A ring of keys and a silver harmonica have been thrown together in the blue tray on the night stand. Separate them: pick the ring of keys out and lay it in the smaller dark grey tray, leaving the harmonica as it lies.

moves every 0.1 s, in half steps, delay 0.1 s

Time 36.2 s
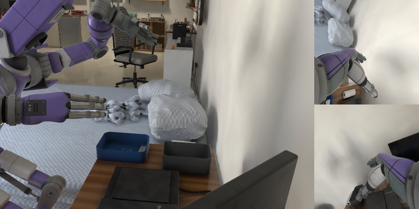C521 R456559400549537579587471459096t515488623i521606624m504606625r487607622e383620368 L494528530587528460474456414096t515512623i521394624m504394625r487393622e425552579

hold
Lm500502500
Li498500500m500519499r500511501
L500500500i496500500m500544485r500542494
Li495500500m502556462r502564467
Lm502542456r503552448
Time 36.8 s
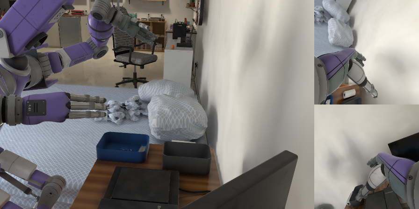C521 R456559400550537578587471459096t515488623i521606624m504606625r487607622e383620368 L494528530587528460474456414086t515512623i518395624m504426618r487421620e425552579

Li498500500m502519468r503525455
Lr501503475
Lm500501494r500500492
Lm500500495r500500496
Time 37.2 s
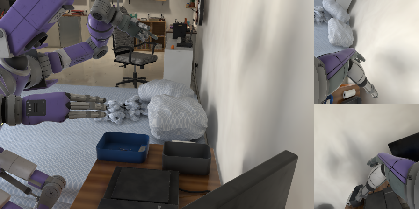C521 R456559400550537578587471459096t515488623i521606624m504606625r487607622e383620368 L494528530587528460474456414071t515512623i516395624m506457579r490460569e425552579

Lr500500498
L501504497503504501500
L501510491508508504500
L504516486514512506500
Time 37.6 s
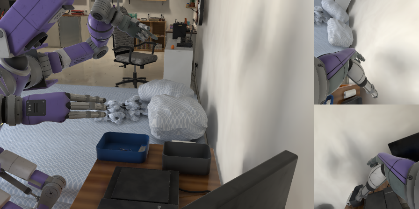C521 R455559400550537578587471459096t515488623i521606624m504606625r487607622e383620368 L494529529586529459473457414072t515512623i516395624m506456574r490460566e425552579

L506522479520518508500
L507530475524524509500
L506536473529530512500
L504544467535536512500
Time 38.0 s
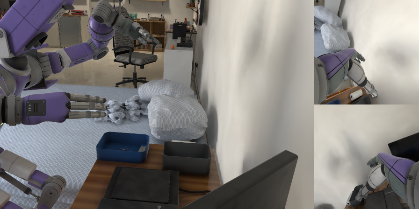C521 R456559400549537578587471459096t515488623i521606624m504606625r487607622e383620368 L495535524578541452463469413072t515512623i516394624m506456574r490460566e426553578

L503550463538542513500
L500556462540546514500
L496562461545550515500
L491566459546556512500
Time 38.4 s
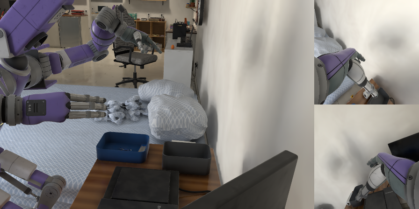C521 R455559400550537578587471459096t515488623i521606624m504606625r487607622e383620368 L495547516557562446438488422072t515512623i516394624m506456574r490460566e426556579

L488570458548560512500
L485574461547564510500e494510506
L481574462547566508500
L476574464546572506500
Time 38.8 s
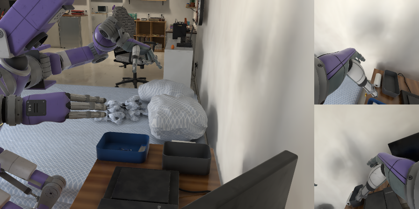C521 R456559400549537578587471459096t515488623i521606624m504606625r487607622e383620368 L491563508528584453411505455072t515512623i516394624m506456574r490460566e425559579

L472576467545574502500
L472574471542574499500
L470570472539574496500e495514504
L470568474536574495500e495508504
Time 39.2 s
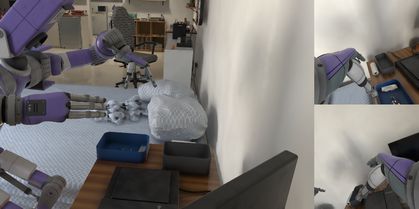C521 R455559400549537578587471459096t515488623i521606624m504606625r487607622e383620368 L484579502507596475401510511072t515512623i516394624m506456574r490460566e425563580

L469564476531574492500
L467562477526574489500
L470556480523570486500
L473552481520568485500e495512504
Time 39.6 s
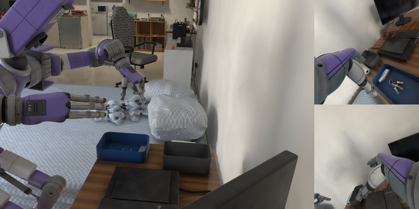C521 R456559400549537578587471459096t515488623i521606624m504606625r487607622e383620368 L477593497506600494422508562072t515512623i516394624m506456574r490460566e424566581

L475548481516564484500e495510504
L475544483512558484500e493512504
L478540484509554482500e493512504
L481534485506550481500e493510504
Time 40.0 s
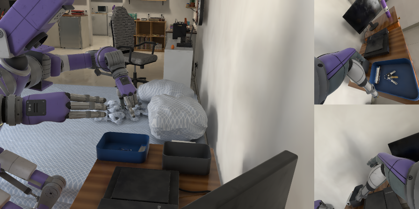C521 R455559400549537578587471459096t515488623i521606624m504606625r487607622e383620368 L472603494517599500459507591072t515512623i516394624m506456574r490460566e423568582

L482530485505544482500e496510501
L485526486503538482500e496510501
L486524488501534485500e496508501
L488520489500530487500
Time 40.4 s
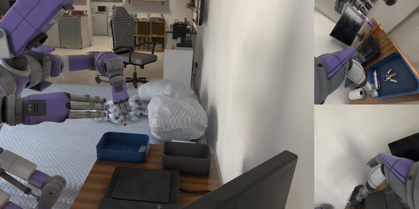C521 R456559400549537578587471459096t515488623i521606624m504606625r487607622e383620368 L469609491529596496490508599072t515512623i516394624m506456574r490460566e422571582

L491514490501524489500
L491510492499518490500
L494508494500512494500
L497504497501506496500
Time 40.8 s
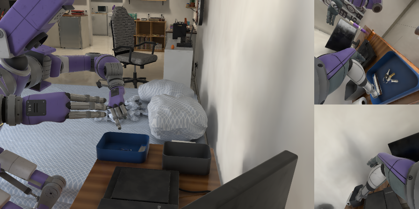C521 R456559400549537578587471459096t515488623i521606624m504606625r487607622e383620368 L467612488536593490507508599072t515512623i516394624m506456574r490460566e421572582

hold
hold
L502516499500500506500t500499500i500501500
L504532499501500515500t500494502i500506502
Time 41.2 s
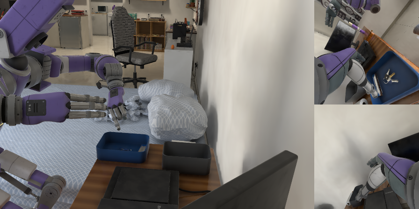C521 R455559400550537578587471459096t515488623i521606624m504606625r487607622e383620368 L467612488537592490509507599072t515512623i516395624m506456574r490460566e421572582

L504540499500502519500t500489501i500511501
L504540499500500519500t500486501i500515499
L504542499502500518500t500488498i500512496
L506544498502500518500t500491493i500510489e517510486
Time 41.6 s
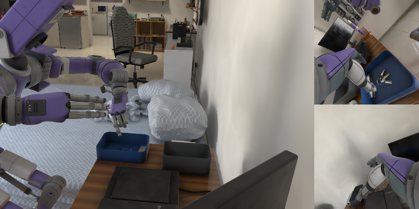C521 R455559400550537578587471459096t515488623i521606624m504606625r487607622e383620368 L468621488524597490508508599051t515499625i516409625m506456574r490460566e423576580

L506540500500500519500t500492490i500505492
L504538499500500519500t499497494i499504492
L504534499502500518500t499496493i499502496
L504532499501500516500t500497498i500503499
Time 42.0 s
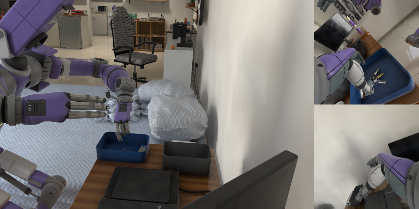C521 R455559400550537578587471459096t515488623i521606624m504606625r487607622e383620368 L468629488510599490507509599038t515490616i515418614m506456574r490460566e426578577

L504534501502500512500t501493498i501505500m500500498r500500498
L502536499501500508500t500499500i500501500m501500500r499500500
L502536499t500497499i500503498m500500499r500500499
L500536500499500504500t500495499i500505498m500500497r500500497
